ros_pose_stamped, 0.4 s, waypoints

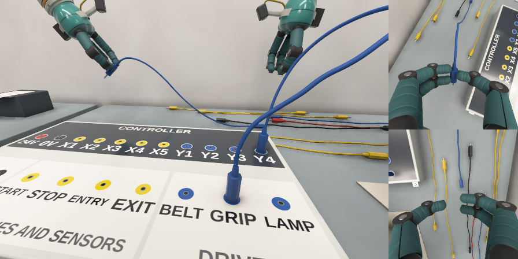R 604 -196 953, 2 14 -99, 99 -15 0, 23, tips 0 -21 130, 12 19 131, -12 19 131. L 638 205 962, 10 -54 -84, -98 -21 1, 7, tips 0 13 130, 12 -11 131, -12 -11 131. Base. Head 0 23. Camera 194 0 985, 92 0 -39, 0 -100 0
right_pose: {position: {x: 0.6036, y: -0.1963, z: 0.9526}, orientation: {x: -0.758, y: -0.649, z: -0.054, w: 0.046}}
right_gripper: {position: 0.0229}
right_thumb: {thumb_x: 0.0000, thumb_y: -0.0207, thumb_z: 0.1297}
right_index: {index_x: 0.0115, index_y: 0.0194, index_z: 0.1305}
right_middle: {middle_x: -0.0115, middle_y: 0.0191, middle_z: 0.1311}
left_pose: {position: {x: 0.6380, y: 0.2050, z: 0.9616}, orientation: {x: 0.747, y: -0.600, z: 0.218, w: 0.184}}
left_gripper: {position: 0.0072}
left_thumb: {thumb_x: 0.0000, thumb_y: 0.0135, thumb_z: 0.1300}
left_index: {index_x: 0.0115, index_y: -0.0108, index_z: 0.1306}
left_middle: {middle_x: -0.0115, middle_y: -0.0110, middle_z: 0.1311}
base: {forward: 0.0000, left: 0.0000, turn_left: 0.000}
head: {pan: 0.001, tilt: 0.401}

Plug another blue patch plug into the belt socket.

right_pose: {position: {x: 0.6027, y: -0.1968, z: 0.9532}, orientation: {x: -0.758, y: -0.649, z: -0.055, w: 0.046}}
right_gripper: {position: 0.0230}
right_thumb: {thumb_x: 0.0000, thumb_y: -0.0208, thumb_z: 0.1296}
right_index: {index_x: 0.0115, index_y: 0.0195, index_z: 0.1304}
right_middle: {middle_x: -0.0115, middle_y: 0.0192, middle_z: 0.1310}
left_pose: {position: {x: 0.6370, y: 0.2046, z: 0.9620}, orientation: {x: 0.747, y: -0.600, z: 0.218, w: 0.184}}
left_gripper: {position: 0.0000}
left_thumb: {thumb_x: 0.0000, thumb_y: -0.0052, thumb_z: 0.1165}
left_index: {index_x: 0.0115, index_y: 0.0032, index_z: 0.1215}
left_middle: {middle_x: -0.0115, middle_y: 0.0051, middle_z: 0.1212}
base: {forward: 0.0021, left: 0.0479, turn_left: 0.169}
